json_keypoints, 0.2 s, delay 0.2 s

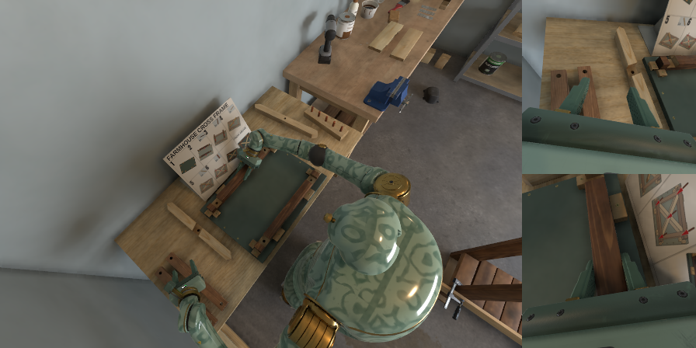R 639 -83 882, 0 73 -68, 100 -1 0, 38. L 514 378 995, 77 -28 -58, -33 -94 1, 60. Base. Camera 205 227 1912, 31 -32 -89, -79 -62 -5
{"right": {"points": [638.8, -171.1, 964.2, 610.3, -83.0, 882.6, 668.1, -83.5, 882.4]}, "left": {"points": [422.1, 411.2, 1064.3, 500.8, 340.4, 995.2, 527.5, 415.5, 994.6]}, "base": [0.0, 0.0, 0.000]}

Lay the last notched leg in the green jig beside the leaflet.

{"right": {"points": [638.3, -170.9, 963.8, 602.0, -83.8, 880.9, 675.8, -84.4, 880.9]}, "left": {"points": [421.8, 410.8, 1064.6, 500.6, 340.0, 995.6, 527.2, 415.1, 995.0]}, "base": [0.0, -0.1, 0.000]}
